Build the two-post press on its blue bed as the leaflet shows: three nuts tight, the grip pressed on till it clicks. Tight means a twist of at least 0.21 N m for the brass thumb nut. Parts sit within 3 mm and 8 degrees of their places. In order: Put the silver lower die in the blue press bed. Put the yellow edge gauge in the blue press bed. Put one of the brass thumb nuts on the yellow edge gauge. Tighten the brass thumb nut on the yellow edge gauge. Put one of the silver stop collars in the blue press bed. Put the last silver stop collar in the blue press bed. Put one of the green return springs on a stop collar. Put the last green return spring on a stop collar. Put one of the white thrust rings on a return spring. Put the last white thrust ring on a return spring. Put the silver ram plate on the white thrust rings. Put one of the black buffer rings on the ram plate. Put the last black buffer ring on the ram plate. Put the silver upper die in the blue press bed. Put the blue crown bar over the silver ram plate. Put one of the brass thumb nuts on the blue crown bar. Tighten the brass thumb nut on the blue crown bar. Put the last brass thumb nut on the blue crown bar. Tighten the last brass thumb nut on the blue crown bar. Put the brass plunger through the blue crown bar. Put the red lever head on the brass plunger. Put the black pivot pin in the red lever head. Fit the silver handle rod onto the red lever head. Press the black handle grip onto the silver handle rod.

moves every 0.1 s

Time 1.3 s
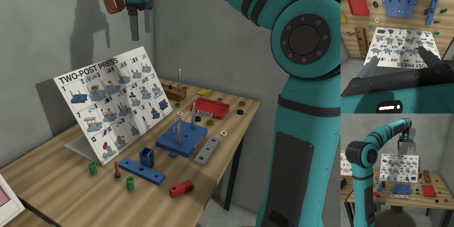C530 R478543451500600500476500403110

R501499499500500500496
R500499502500502500500
R499499507500505499491
R498499515500511498500
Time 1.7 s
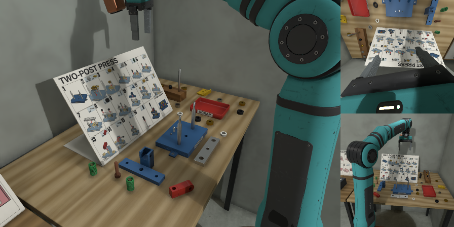C530 R478543453500600500473500404097

R498500524499517497490
R498501531499521496500
R499504536498524496490
R499504537498525496500
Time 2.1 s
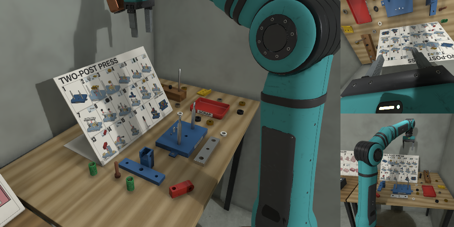C530 R477544463504600498452500412077

R499506537498525496491
R500507537497525496500
R500508537497525496490
R500509537497525497500
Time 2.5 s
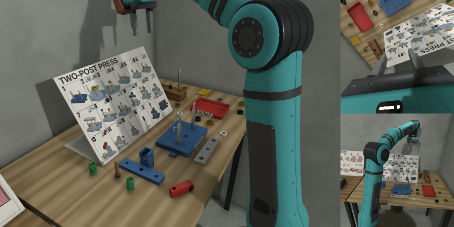C530 R477547475507599493430500429058

R500510536497525497491
R500511536497525497500
R499512535496525497491
R499513535496526497500
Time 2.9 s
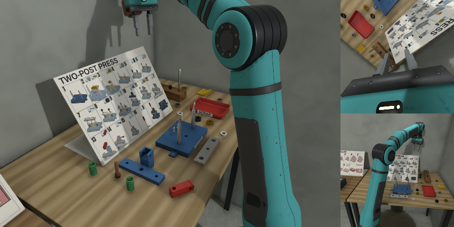C530 R477551486507599487413500451040

R499515534496526498500
R499516533496525498500
R500517533496525498500
R499518533495525499500
